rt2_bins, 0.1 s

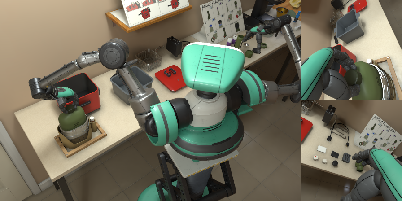R 323 -491 1183, 0 0 -100, 100 0 0, 96, tips 15 -12 123, 21 106 124, 4 106 125, -13 107 122, -28 104 102. L 329 491 1091, 0 0 -100, -52 85 0, 33, tips 13 -23 124, 23 -69 125, 6 -73 126, -10 -43 56, -22 -42 51. Base. Camera -542 520 1985, 62 -31 -72, -41 -91 3

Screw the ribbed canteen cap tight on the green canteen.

0 128 128 128 128 128 128 0 128 128 128 128 128 128 128 128 128 128 128 128 128 128 128 128 128 127 128 128 121 208 128 128 128 128 128 128 128 128 128 128 128 128 128 128 128 128 128 128
